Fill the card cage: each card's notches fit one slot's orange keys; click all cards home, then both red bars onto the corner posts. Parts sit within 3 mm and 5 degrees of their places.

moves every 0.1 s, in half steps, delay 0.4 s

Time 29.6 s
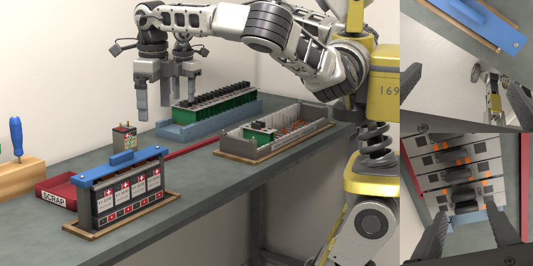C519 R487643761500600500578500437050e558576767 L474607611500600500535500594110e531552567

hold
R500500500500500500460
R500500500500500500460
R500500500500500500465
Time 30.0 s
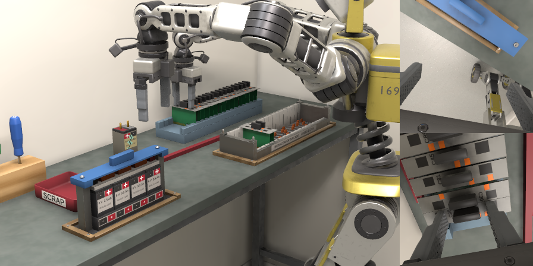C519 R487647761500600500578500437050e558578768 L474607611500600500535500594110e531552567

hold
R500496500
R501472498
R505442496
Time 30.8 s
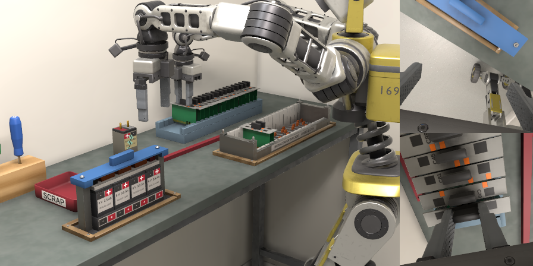C519 R487643761500600500578500437031e558577768 L474608611500600500535500594110e531552567

R600472472501500498500
R609490487
R612502496501502496500
R613506502e585498541
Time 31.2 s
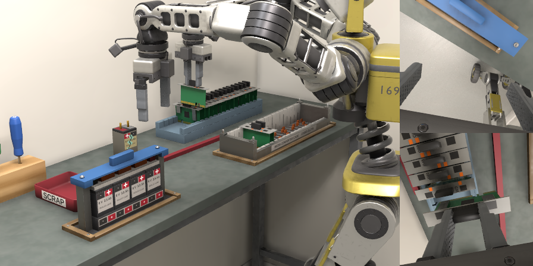C519 R497627755499600501578501437031e565566771 L474608611500600500535500594110e531552567

R613506502502500497500e589502536
R613506502e592510534
R615506503502500497500
R613506502
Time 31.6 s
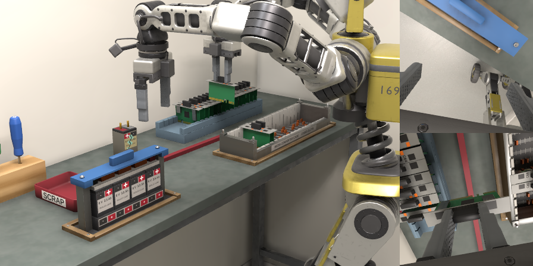C519 R520625752500600501577501436031e582561781 L474607611500600500535500594110e531552567

R609508502
R602510502
R582518503
R560526503
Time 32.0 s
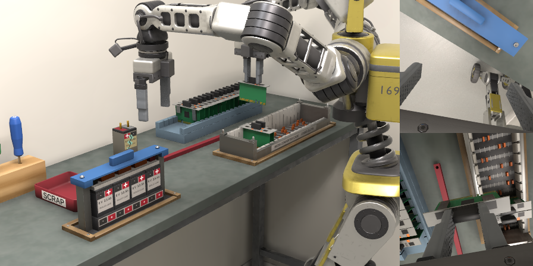C519 R544626752501600503577501437031e602563788 L474607611500600500535500594110e531552567

R534528503
R514524500
R503514499
hold
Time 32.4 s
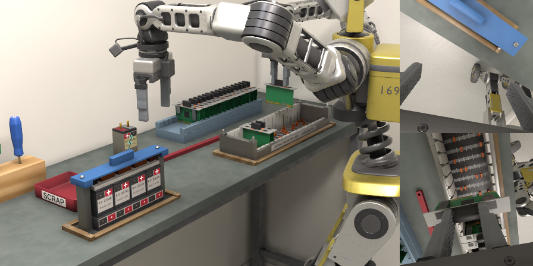C519 R564629752501600503577501437031e620574792 L474607611500600500535500594110e531552567

hold
R500500500
R500504500
R500518500
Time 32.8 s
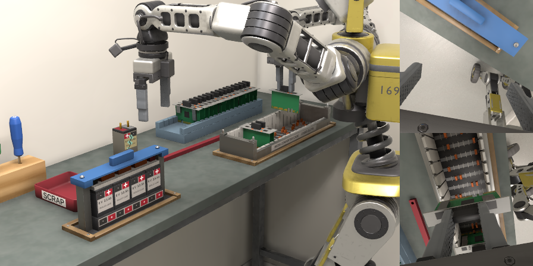C519 R567633752502600503577500437031e625579793 L474608611500600500535500594110e531552567

R502532501
R502534501
R500528500
R497528501
R496532502502500501500
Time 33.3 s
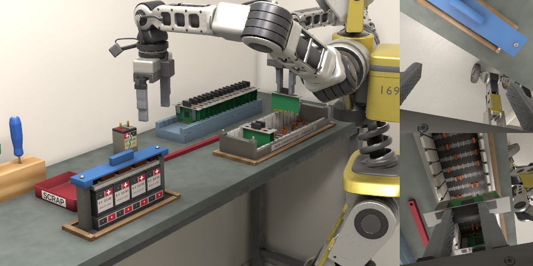C519 R567636753502600503577500437031e624579793 L474607611500600500535500594110e531552567

R498536503e496516502
R499536502e496520502
R500536500
R500534500498500499500
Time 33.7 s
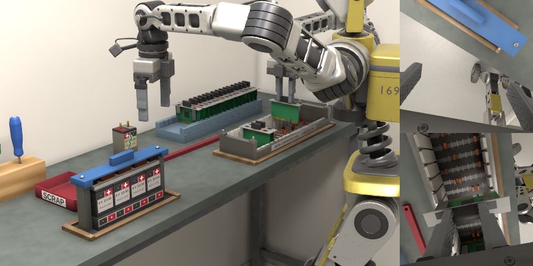C519 R567642753502600503577500437031e624581793 L474607611500600500535500594110e531552567

R500532500
R500530500
R501526498
R500530500
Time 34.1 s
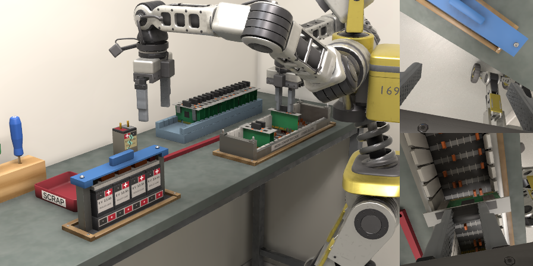C519 R567650753502600504577501437031e623584793 L474608611500600500535500594110e531552567

R500532500
hold
R502522501
R502510501
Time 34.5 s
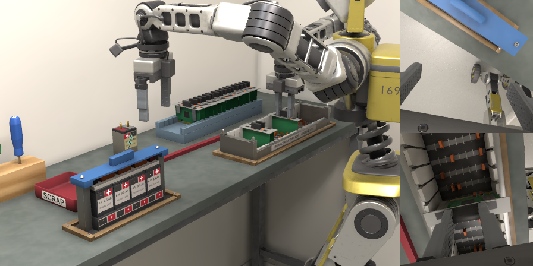C519 R567653753502600504577501437031e622585794 L474607611500600500535500594110e531552567

R500502500
R500496500
R500494500
hold
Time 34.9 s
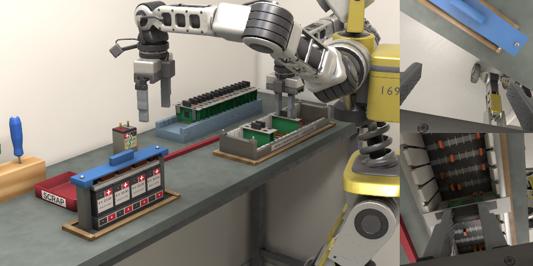C519 R567654753502600504577501437031e622585794 L474608611500600500535500594110e531552567

hold
R500494500498500499519
hold
hold
R500500500500500500500
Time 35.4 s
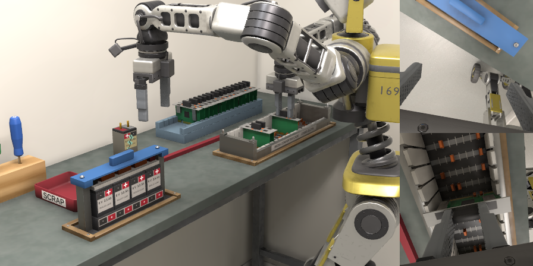C519 R567654753502600504577501437031e622585794 L474607611500600500535500594110e531552567

R500484500
R498450499
R484430502500516500500
R462432507500544500500
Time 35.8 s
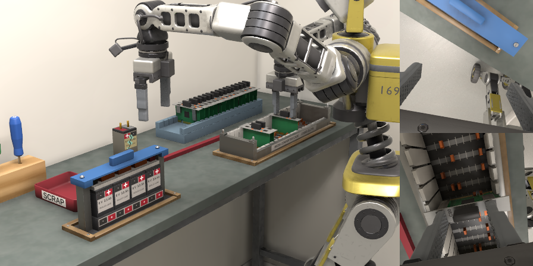C519 R567653753502600503577500437050e622585794 L474607611500600500535500594110e531552568

R444450509498568499500
R437474509499580502500
R435492508499586502500
R437498509499588502500
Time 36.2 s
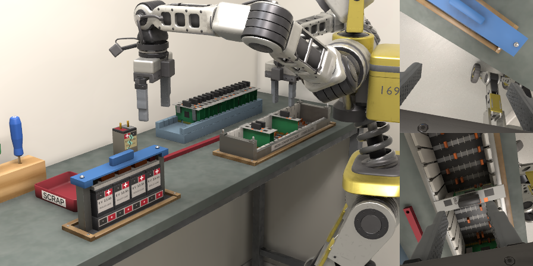C519 R564642753502600503572501430050e622583793 L474607611500600500535500594110e531552567

R440500508500588500500
R441500510502586501500
R444500509501586503500e456486491
R444498509501588503500e463480490
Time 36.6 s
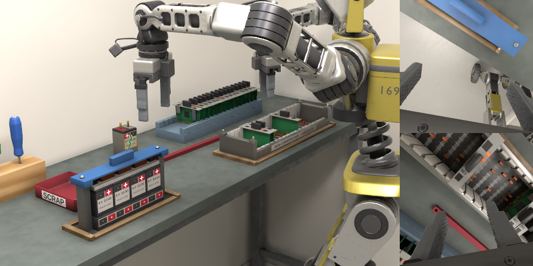C519 R551637755503600501520500402050e612577793 L474607611500600500535500594110e531552567

R444498509501588503500
R445500507502588501500
R447500508502588501500
R444500509502588501500
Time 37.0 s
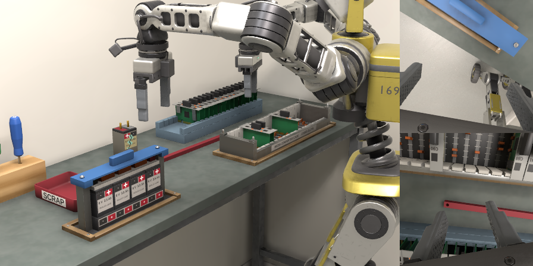C519 R539637757502600499458500409050e601575792 L474607611500600500535500594110e531552567

R443500511502588501500
R441500510502588501500e454490479
R439498510502588501500e451488476
R436498511502586501500e451488473
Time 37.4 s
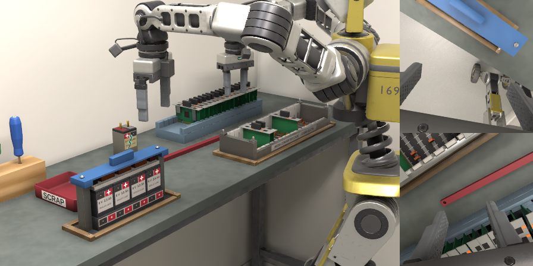C519 R527637759501600499411500454050e593572789 L474607611500600500535500594110e531552567

R430500512502584501500
R425500513500582500500
R423500512500564500500
R429498511
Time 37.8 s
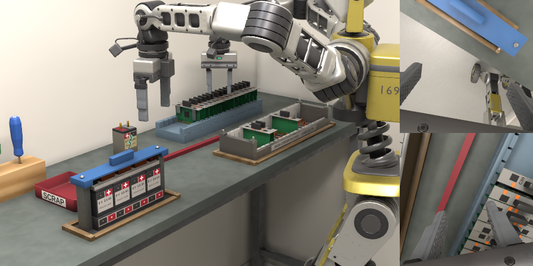C519 R514636761500600500401500517050e582570785 L474607611500600500535500594110e531552567

R441498510502508501500
R460500507
R476500504
hold
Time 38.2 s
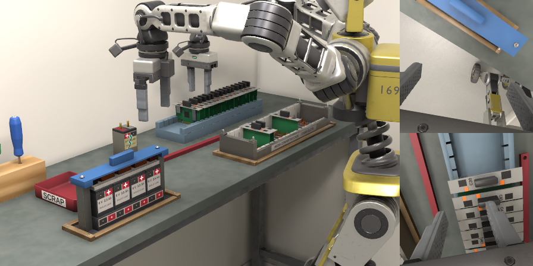C519 R498636764501600500422501563050e570570777 L474608611500600500535500594110e531552567

hold
hold
R497516501499498502500
R497534498
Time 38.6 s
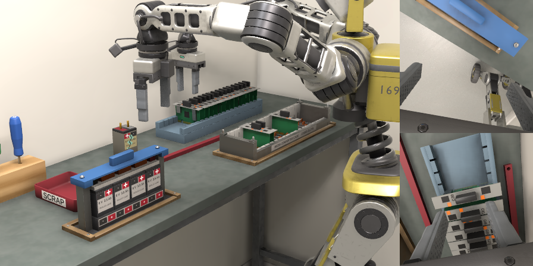C519 R490636765500600500423500564050e562573771 L474607611500600500535500594110e531552567

R497544498
R498542496
R498532499
R500520500500500500460
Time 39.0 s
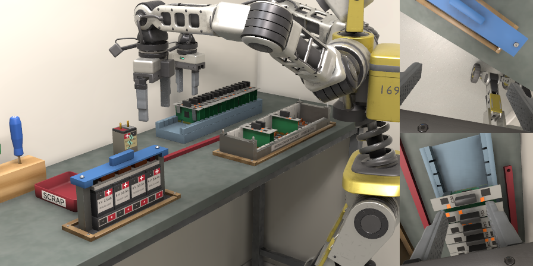C519 R490638765500600500422500563050e561573771 L474607611500600500535500594110e531552567

R500510500500500500460
R500504500500500500465
hold
R500498500
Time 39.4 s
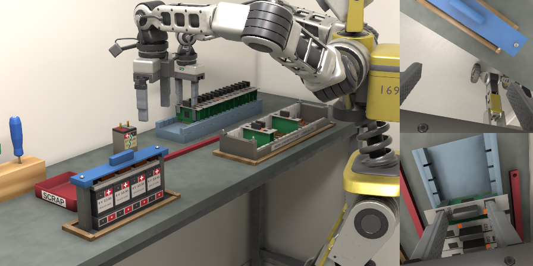C519 R490646764500600500422500563049e560577770 L474607611500600500535500594110e531552567

R503474499
R505444496
R519418486
R535408472
R556414465
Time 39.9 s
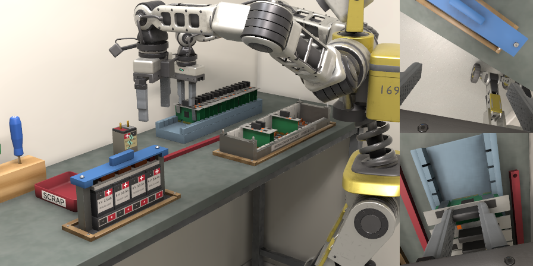C519 R490646764500600500422500563031e560578770 L474608611500600500535500594110e531552567

R576432468498496499500e562448529
R590460487498474499500e575468539
R594482506498450499500
R588498519498430499500
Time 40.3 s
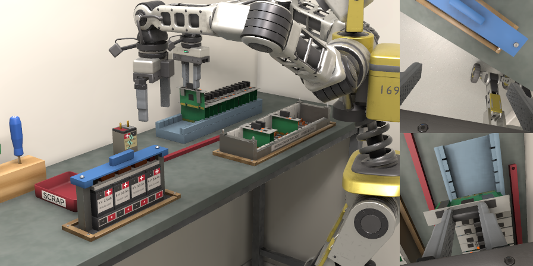C519 R495629760499600500422499563031e565570772 L474607611500600500535500594110e531552567

R578504522498418499500
R572506521498414499500
R568504520498414499500
R563502520500414500500
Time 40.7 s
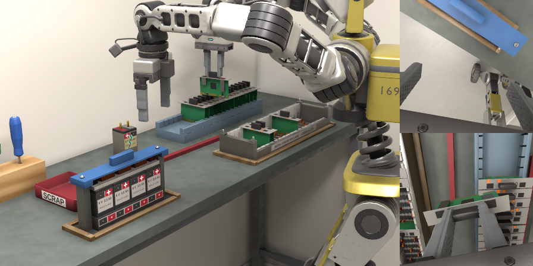C519 R513621758499600499409499542031e580563781 L474607611500600500535500594110e531552567

R562504519500414500500e557518518
R562504519499414497500e555516514
R561504520499412497500e556520513
R559504519499412497500
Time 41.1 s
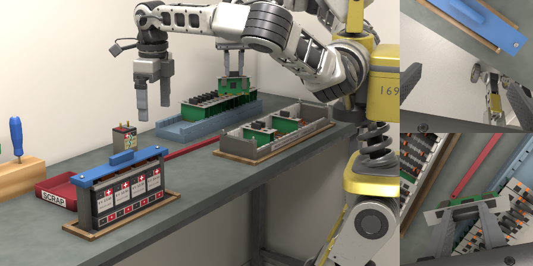C519 R529622763500600498402500481031e595568788 L474607611500600500535500594110e531552567

R560502518498414499500
R560502518498414499500
R561504520499412497500
R561504520501412498500
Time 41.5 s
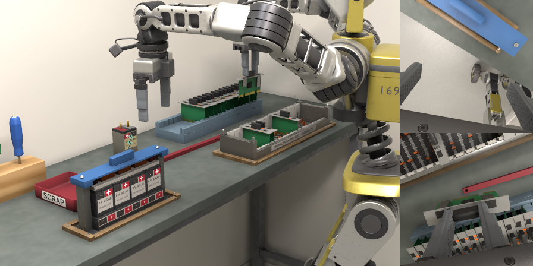C519 R542623767502600498433500426031e607572792 L474608611500600500535500594110e531552567

R563502520501414498500
R565502521501414498500
R568504523499414497500
R575504525499414497500
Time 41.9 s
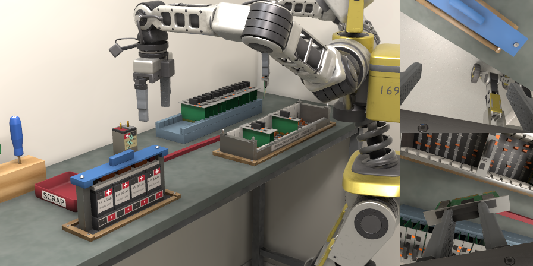C519 R555624771504600500490500400031e619578793 L474607611500600500535500594110e531552567

R584506526501418498500
R587508528501444498500
R587512528501474498500
R570522521
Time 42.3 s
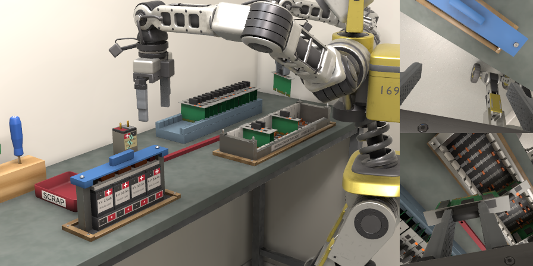C519 R569625776504600502551500414031e633586792 L474608611500600500535500594110e531552567

R548532514e553516463
R526532507e535502475
R509524504e520494487
R502512501
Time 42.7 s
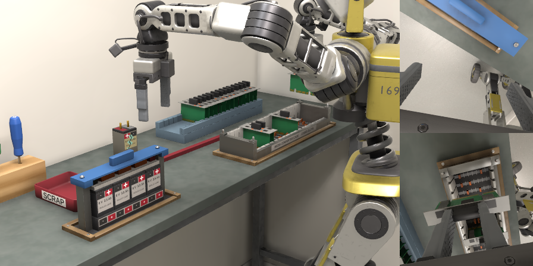C519 R587627782503600504577500436031e650598784 L474607611500600500535500594110e531552567

hold
hold
hold
R498516499500498500500
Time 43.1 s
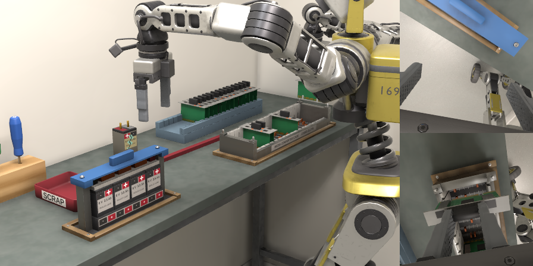C519 R592633783504600504577500436031e659600778 L474608611500600500535500594110e531552567

R497530498e508484495
R499532497
R500528500
R499530502
R496534502
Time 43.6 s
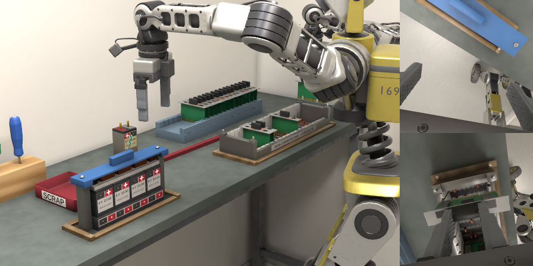C519 R592634783504600504577500436031e659599778 L474607611500600500535500594110e531552567

R496536502
R497536501
R500534500
R500534500
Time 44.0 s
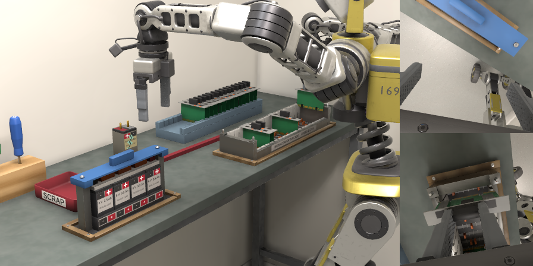C519 R592641783504600504577500437031e661597777 L474607611500600500535500594110e531552567

R500532500
R500530500e501506498
R500526500
R500530500
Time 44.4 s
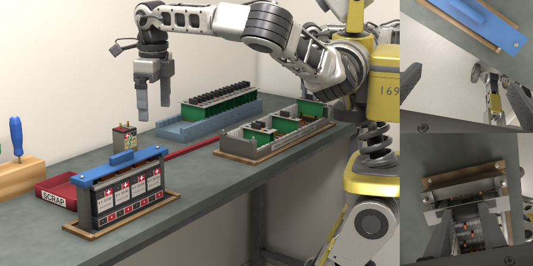C519 R591649783504600504577500437031e661596777 L474607611500600500535500594110e531552567

R500532500
hold
R500520500
R500510500
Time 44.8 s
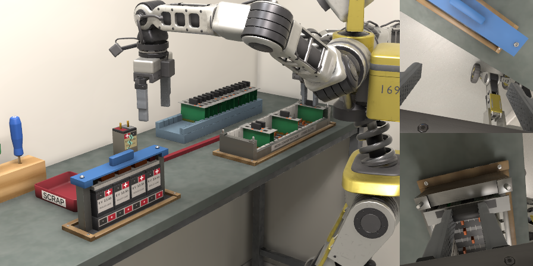C519 R592653783504600505577500437031e661596776 L474607611500600500535500594110e531552567

R500502500
R500496500
R500494500
hold
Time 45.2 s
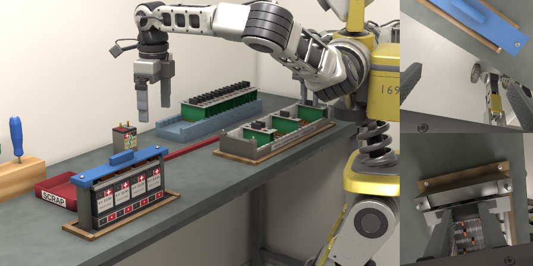C519 R592653783504600506577501437031e661596776 L474608611500600500535500594110e531552567

hold
hold
R500494500498500499519
hold
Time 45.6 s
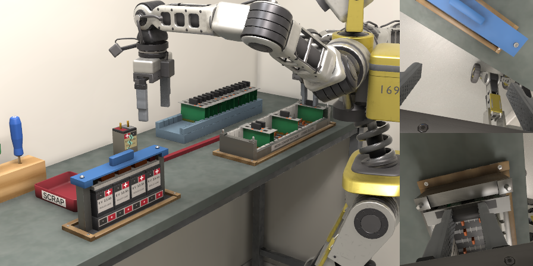C519 R592653783504600505577501437031e662597776 L474607611500600500535500594110e531552567

hold
hold
R498484499
R497454498
R481434497
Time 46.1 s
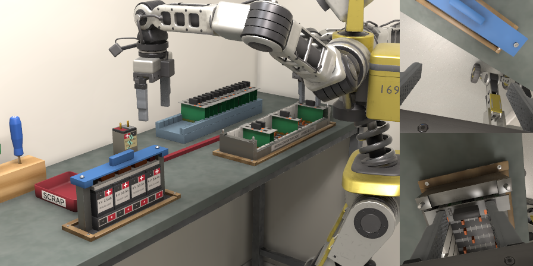C519 R592652783504600505577500436050e661596776 L474607611500600500535500594110e531552567

R452430493e449494541
R423446490
R403472487497500501500
R394492486
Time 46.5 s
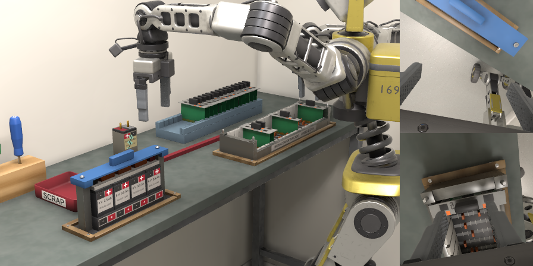C519 R591646783504600504577500436050e661596777 L474607611500600500535500594110e531552567

R393500485499500502500
R390502486498500503500
R390500486e393470518
R392500487e395472511
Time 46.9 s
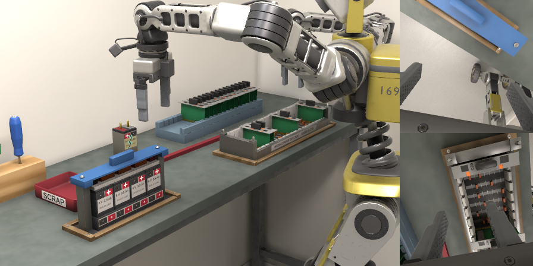C519 R574636781504600503577499437050e645592787 L474607611500600500535500594110e531552567

R392498487499500504500e395478501
R391500484498500503500e397482493
R390498486498500503500e396484485
R392498487e400488478
